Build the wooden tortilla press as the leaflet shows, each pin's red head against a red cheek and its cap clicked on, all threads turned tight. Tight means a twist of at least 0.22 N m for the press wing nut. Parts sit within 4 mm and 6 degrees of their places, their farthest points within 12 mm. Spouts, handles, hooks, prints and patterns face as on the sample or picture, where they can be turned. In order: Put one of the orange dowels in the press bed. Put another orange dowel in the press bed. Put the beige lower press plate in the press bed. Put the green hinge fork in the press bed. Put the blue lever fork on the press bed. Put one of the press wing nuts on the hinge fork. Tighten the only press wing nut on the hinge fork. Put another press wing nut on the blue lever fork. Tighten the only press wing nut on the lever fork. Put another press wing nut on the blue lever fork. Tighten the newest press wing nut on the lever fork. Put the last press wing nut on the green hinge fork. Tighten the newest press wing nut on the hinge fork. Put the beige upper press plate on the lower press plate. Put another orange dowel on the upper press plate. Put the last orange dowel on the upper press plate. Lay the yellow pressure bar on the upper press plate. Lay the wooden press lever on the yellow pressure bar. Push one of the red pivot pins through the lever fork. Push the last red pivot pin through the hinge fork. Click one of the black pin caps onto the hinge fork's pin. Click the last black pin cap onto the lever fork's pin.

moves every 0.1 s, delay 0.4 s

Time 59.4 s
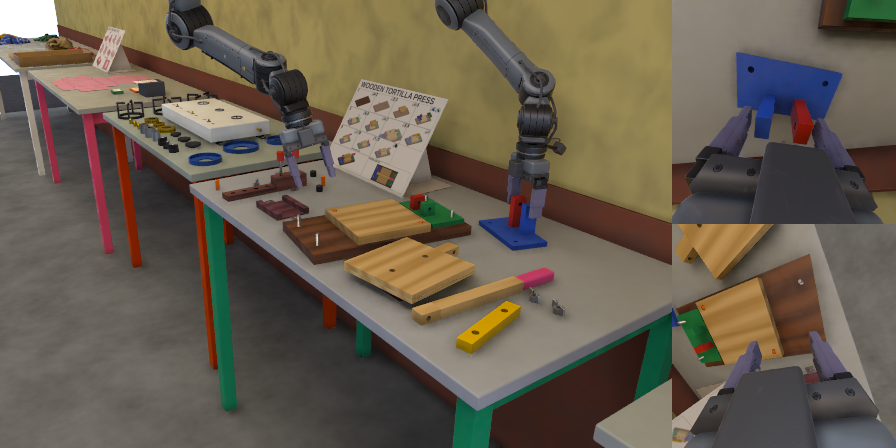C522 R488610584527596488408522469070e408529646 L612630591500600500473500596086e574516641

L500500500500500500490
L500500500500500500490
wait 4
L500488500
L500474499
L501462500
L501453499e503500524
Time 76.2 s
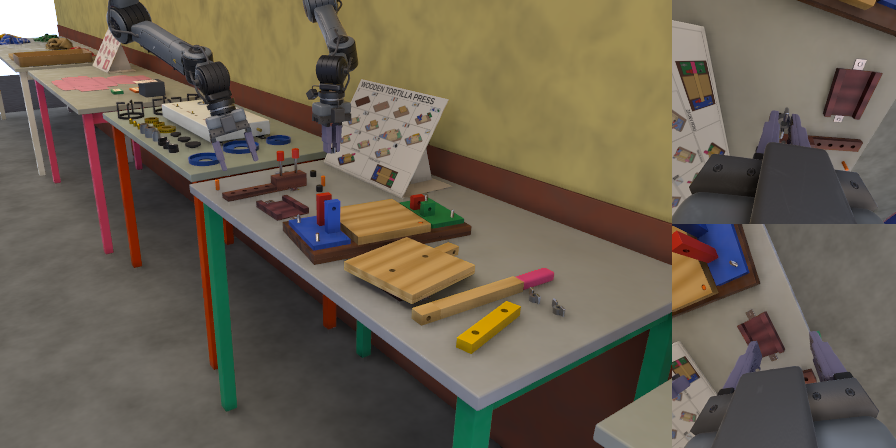C522 R439610616527596488407522470070e360529679 L499612653499600500413500451017e487520733

L548500478500488499500
L548499478500488500500
L547499478500487500500
L547500478500487499500
L545506479500488499500
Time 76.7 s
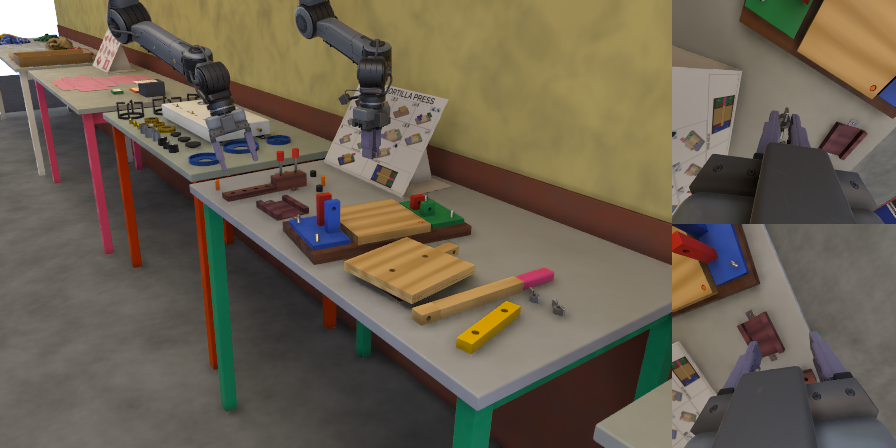C522 R439610616527596488407522470070e360529679 L525612640500600500428500431017e484529712

L541513480500489500500
L531524485500492500500
L520532490500495499500
L510531496
L503524499
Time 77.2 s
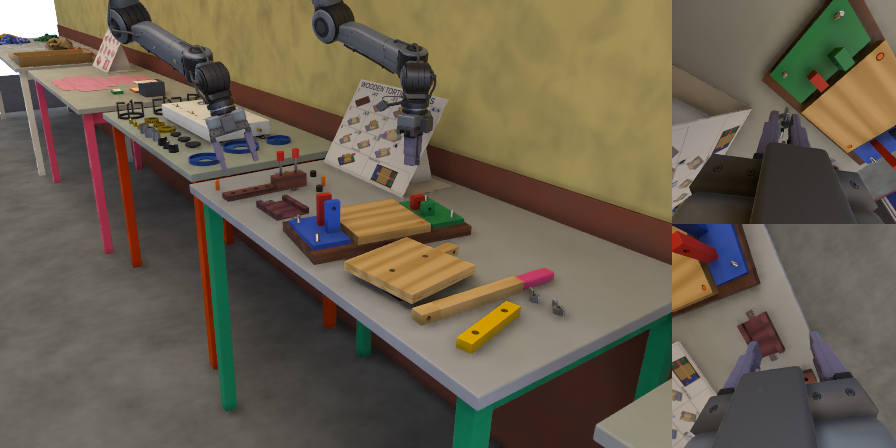C522 R439610616527596488407522470070e360529679 L550614628499600500446499416017e497530692

L500514501
hold
hold
hold
hold
